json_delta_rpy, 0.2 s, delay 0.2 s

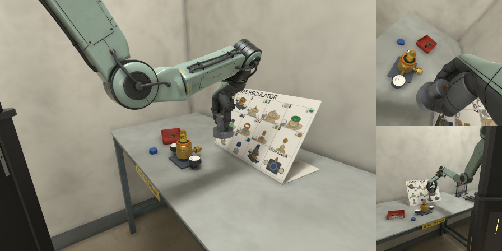R 472 384 993, 0 0 -100, -26 97 0, 35, tips 19 28 149, 31 82 150, 8 81 150, -13 51 68. Base. Camera 365 -385 1235, -3 95 -31, 100 1 -6

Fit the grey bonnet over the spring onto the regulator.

{"arm": {"position": {"x": -39.8, "y": 18.8, "z": 3.1}, "rotation": {"roll": -0.2, "pitch": 0.4, "yaw": 13.2}, "grip": 0.17}}
